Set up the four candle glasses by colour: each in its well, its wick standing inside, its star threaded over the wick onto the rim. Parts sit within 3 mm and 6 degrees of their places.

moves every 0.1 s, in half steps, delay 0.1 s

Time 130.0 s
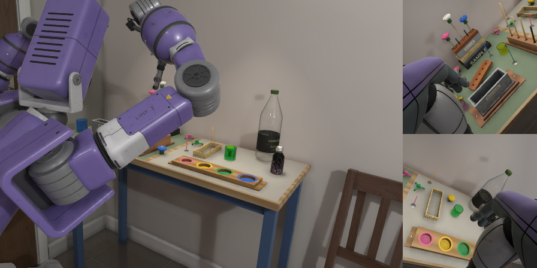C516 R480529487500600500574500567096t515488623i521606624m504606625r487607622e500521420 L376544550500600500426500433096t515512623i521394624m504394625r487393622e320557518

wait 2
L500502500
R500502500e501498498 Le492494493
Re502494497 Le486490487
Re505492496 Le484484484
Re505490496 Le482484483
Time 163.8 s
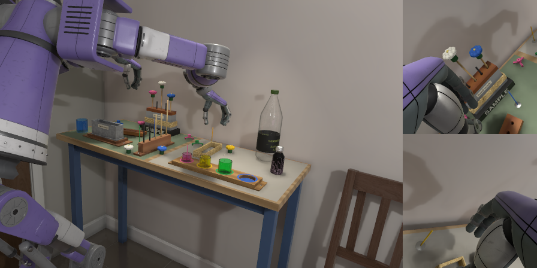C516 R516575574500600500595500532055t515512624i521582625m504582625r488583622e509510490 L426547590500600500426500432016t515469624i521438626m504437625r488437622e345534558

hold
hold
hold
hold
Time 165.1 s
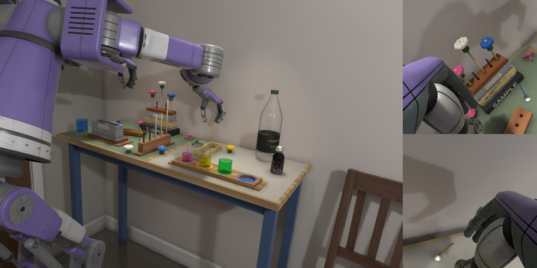C516 R515575581500600500598500521031t515524624i521570626m504570625r488571622e504511502 L422547593500600500428500430016t515469624i521438626m504437625r488437622e341534559

R511500513500522500500t500503500i500496500m500496500r500495500
R508500510501516498500t500501500m500499500r500498500
R504500505t500506498i500495498m500498499
Rt500501500i500499500m500499500
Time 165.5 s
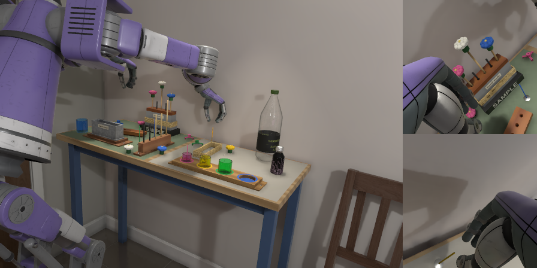C516 R517575583500600500600500505020t515529625i521563626m504563625r488563622e501512508 L422547593500600500428500430016t515469624i521438626m504437625r488437622e341534559

R500500500500500500500t500505499i500497499m500498499
R500500500t501509498i500495499m500497499
R500504500t500499500i500501500m499500500
R500520500t499496501i500504501m500501501
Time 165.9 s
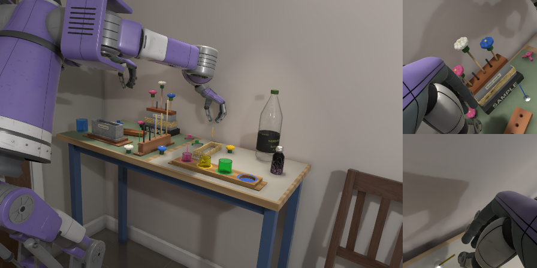C516 R518575584500600500600500504010t516535623i521558624m504561624r488563622e500512508 L422547593500600500428500430016t515469624i521438626m504437625r488437622e341534559

R500538500
R500546500
R503540499
R500528500
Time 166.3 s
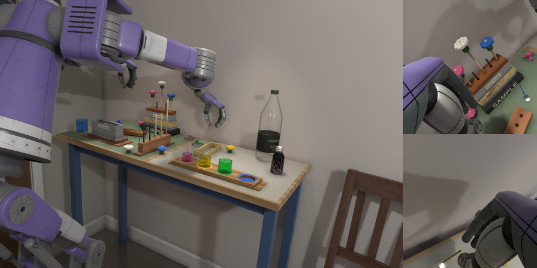C516 R518581584500600500600500504016t515531624i521562625m504562625r488563622e499515509 L422547593500600500428500430016t515469624i521438626m504437625r488437622e341534559

R500518500
R499510502
hold
hold
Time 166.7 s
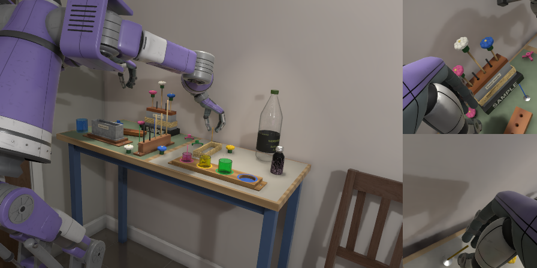C516 R518586584500600500600500504016t515531624i521562625m504562625r488563622e498517510 L422547593500600500428500430016t515469624i521438626m504437625r488437622e341534559

hold
hold
R501500498
hold
R501500498
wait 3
Rt500504500i500495500m500495500r500494500
hold
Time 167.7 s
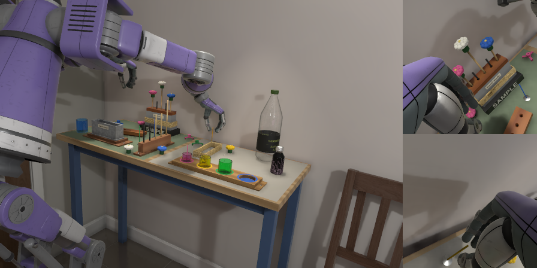C516 R518586583500600500600500504016t515531624i521562625m504562625r488563622e498517509 L422547593500600500428500430016t515469624i521438626m504437625r488437622e341534559

Rt500504500i500495500m500495500r500494500
Rt500504500i500495500m500495500r500494500
Ri500495500m500495500r500494500
Rt500504500i500494500m500495500
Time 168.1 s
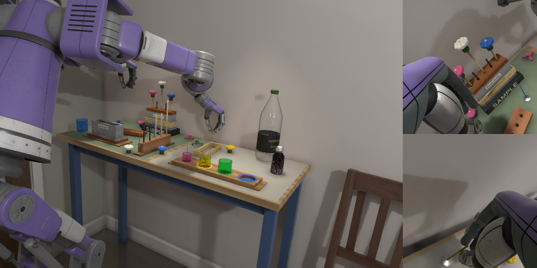C516 R518586583500600500600500504005t515536624i521556626m504556626r488555622e498517509 L422547593500600500428500430016t515469624i521438626m504437625r488437622e341534559

Rt500504500
Rt500502500i500498499
Rt500500499i500498499r500496500
hold
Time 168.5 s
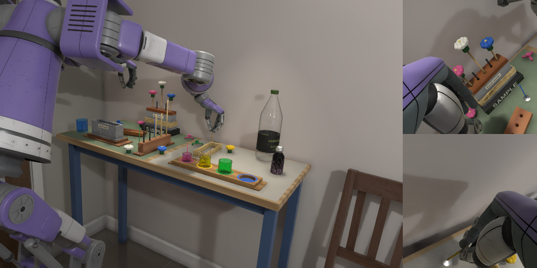C516 R518586583500600500600500504000t515538625i521552626m504551626r488551622e498517509 L422547593500600500428500430016t515469624i521438626m504437625r488437622e341534559

R500490500
R500474500t501501500
R498450496
R493432489
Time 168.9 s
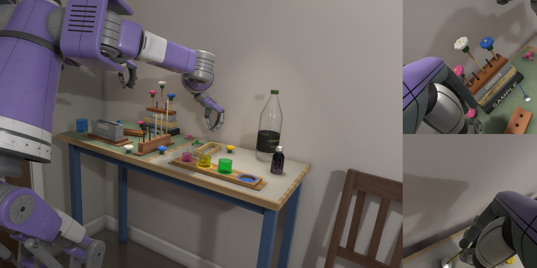C516 R518583583500600500600500504000t515538624i522552626m504551626r488547622e499516509 L422547593500600500428500430016t515469624i521438626m504437625r488437622e341534559

R492440486
R495468493
hold
hold
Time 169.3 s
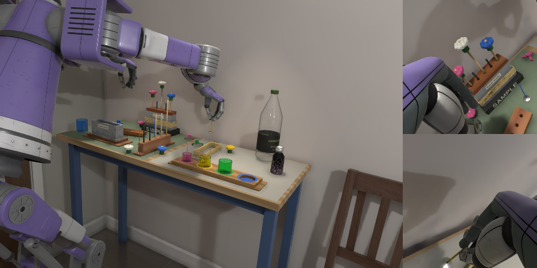C516 R517572581500600501600500504000t515538624i522552626m504551626r488547622e502511506 L422546593500600500428500431016t515469624i521438626m504437625r488437622e341534559

hold
hold
R498500476500490500500 L492514507500498500500t500503500i500497499m500497500r500497500
R496498451500480500500 L480528514500496500500
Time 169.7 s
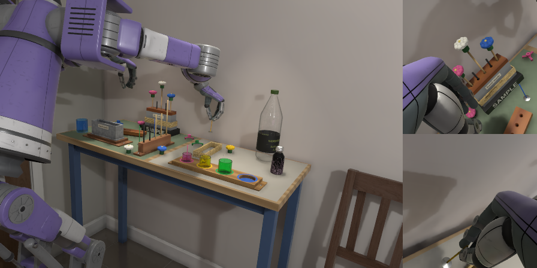C516 R517573582500600500600500504000t515538624i522552626m504551626r488547622e502511506 L422547593500600500428500430016t515469624i521438626m504437625r488437622e341534559

R497496426500470500500 L472542521500494500500i500497500
R494496415500464500500 L468548523500492500500
R494496411500460500500 L465552524500492500500
R492496410500460500500 L464554525500492500500
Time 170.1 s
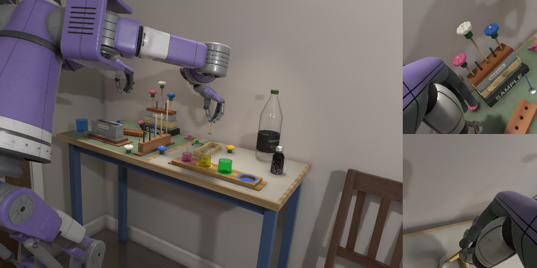C516 R516572569501600501597499523000t515538624i522552626m504551626r488547622e510509491 L418554596500600500431500428022t515472624i521434625m504435625r488434622e336537557

R492494410500460500500 L464554525500492500500
R492496407500460500500 L463554527500490500500
R493496408500460500500 L463552527500490500500
R492496410500462500500 L464552525500492500500
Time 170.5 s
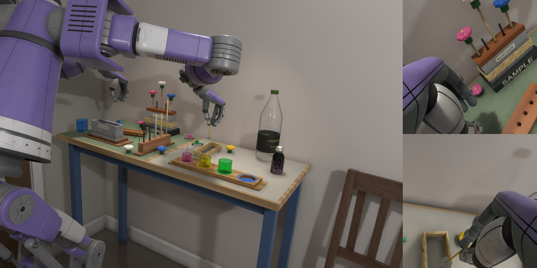C516 R514571550501600501587498550000t515538624i522552626m504551626r488547622e515504467 L410565602500600500435500424022t515472624i521434626m504434625r488434622e330541553

R492496410500462500500 L466552526500492500500
R492496410502460501500 L466552526502492501500
R493496408502460501500e467454386 L464554525502492501500
R494498411500462500500e459460395 L465550524500492500500
